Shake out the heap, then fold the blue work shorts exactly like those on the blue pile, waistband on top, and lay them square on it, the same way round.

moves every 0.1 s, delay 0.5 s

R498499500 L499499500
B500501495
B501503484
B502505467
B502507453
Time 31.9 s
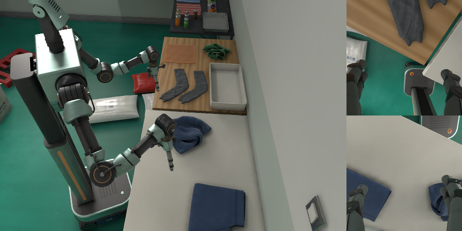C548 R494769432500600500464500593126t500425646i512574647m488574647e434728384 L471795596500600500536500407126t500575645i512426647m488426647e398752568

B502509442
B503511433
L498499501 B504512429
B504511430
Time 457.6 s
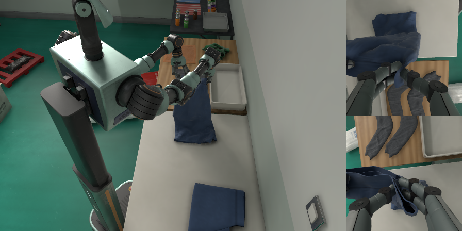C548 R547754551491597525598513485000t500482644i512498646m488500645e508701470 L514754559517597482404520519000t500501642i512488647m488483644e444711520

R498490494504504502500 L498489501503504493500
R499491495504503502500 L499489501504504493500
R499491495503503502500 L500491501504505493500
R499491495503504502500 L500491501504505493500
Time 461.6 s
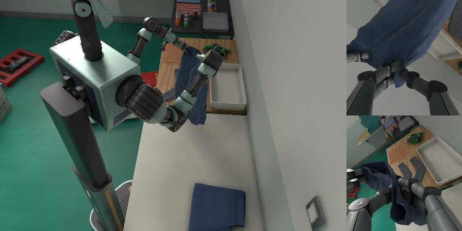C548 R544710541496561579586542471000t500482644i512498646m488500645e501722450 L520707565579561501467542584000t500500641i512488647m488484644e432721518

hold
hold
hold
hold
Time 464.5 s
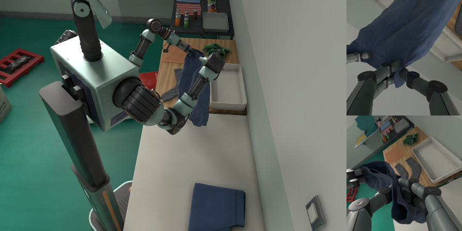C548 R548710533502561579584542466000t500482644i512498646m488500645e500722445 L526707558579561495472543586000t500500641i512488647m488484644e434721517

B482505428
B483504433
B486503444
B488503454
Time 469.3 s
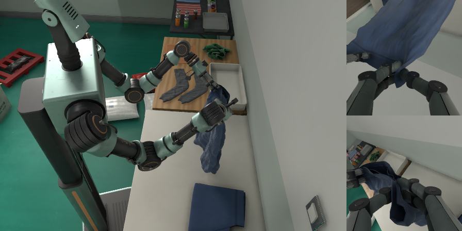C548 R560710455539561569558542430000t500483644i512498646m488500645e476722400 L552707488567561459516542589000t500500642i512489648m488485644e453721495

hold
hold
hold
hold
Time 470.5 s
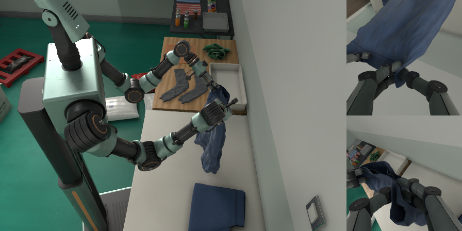C548 R560710455539561569558542430000t500483644i512498646m488500645e476722400 L552707488567561459516542589000t500500642i512489648m488485644e453721495

B487491445
B484490436
B483489431
B484489431
B485490433
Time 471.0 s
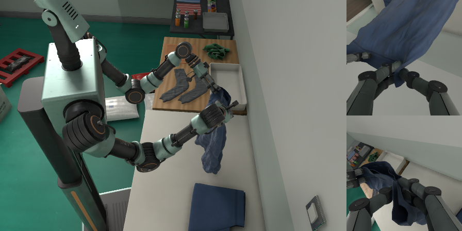C548 R561710449541561567555542428000t500483644i512498646m488500645e474722397 L554707482566561456519543588000t500500641i512489648m488485644e454721492

B487492444
B489493455
B493495471
L499499503 B497498487
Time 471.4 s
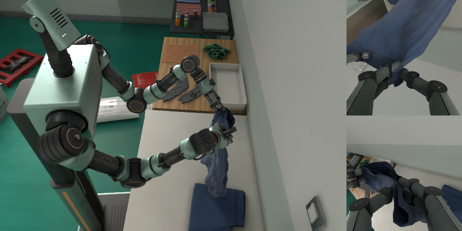C548 R555710414553561559542542420000t500483644i512498646m488500645e461722379 L554707448557561445535542584000t500500641i512489648m488485644e459721476

hold
hold
hold
hold
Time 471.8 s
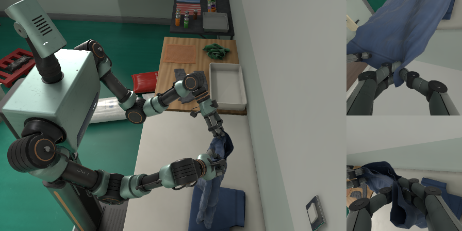C548 R545710383562561550527543414000t500483644i512498646m488500645e446722365 L550707416547561436549542577000t500500641i512489648m488485644e461721460

hold
hold
hold
hold
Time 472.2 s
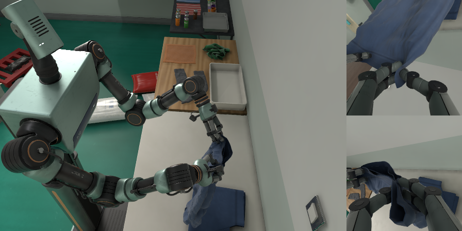C548 R544710379563561548525542413000t500483644i512498646m488500645e444722363 L549707412545561435550542575000t500500641i512489648m488485644e461721459

hold
hold
hold
hold
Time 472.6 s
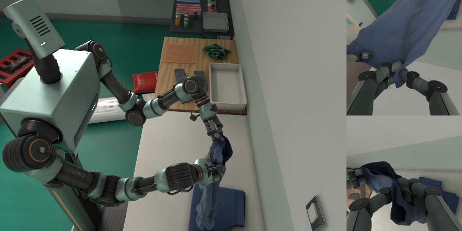C548 R544710379563561548525542413000t500483644i512498646m488500645e444722363 L549707412545561435550542575000t500500641i512489648m488485644e461721459

hold
hold
hold
hold
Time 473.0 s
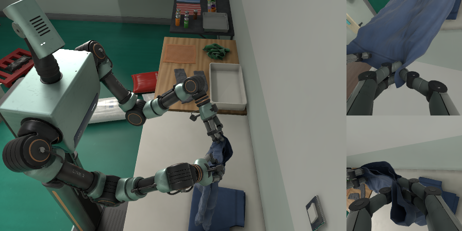C548 R544710379563561548525542413000t500483644i512498646m488500645e444722363 L549707413545561435550543575000t500500641i512489648m488485644e461721459

hold
hold
hold
hold
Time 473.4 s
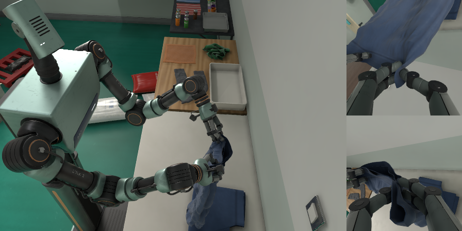C548 R544710379563561548525542413000t500483644i512498646m488500645e444722363 L549707412545561435550542575000t500500641i512489648m488485644e461721459

hold
hold
hold
hold
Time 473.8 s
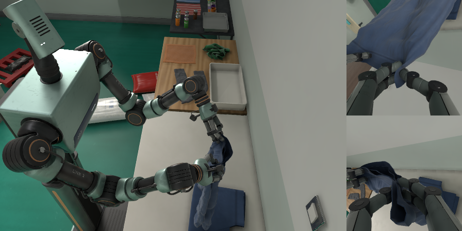C548 R544710379563561548525542413000t500483644i512498646m488500645e444722363 L549707412545561435550542575000t500500641i512489648m488485644e461721459

hold
hold
hold
hold
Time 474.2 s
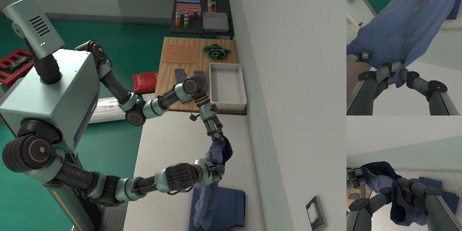C548 R544710379563561548525542413000t500483644i512498646m488500645e444722363 L549707412545561435550542575000t500500641i512489648m488485644e461721459

hold
hold
hold
hold
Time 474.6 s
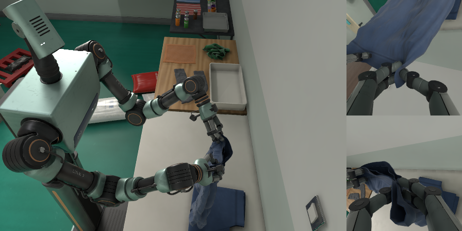C548 R544710379563561548525542413000t500483644i512498646m488500645e444722363 L549707412545561435550542575000t500500641i512489648m488485644e461721459

hold
hold
hold
hold
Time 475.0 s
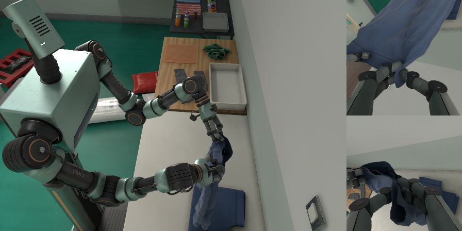C548 R544710379563561548525542413000t500483644i512498646m488500645e444722363 L549707412545561435550542575000t500500641i512489648m488485644e461721459

hold
hold
hold
hold
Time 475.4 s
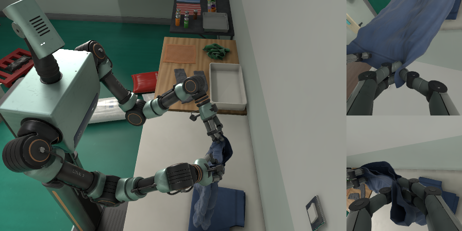C548 R544710379563561548525542413000t500483644i512498646m488500645e444722363 L549707412545561435550542575000t500500641i512489648m488485644e461721459

hold
hold
hold
hold
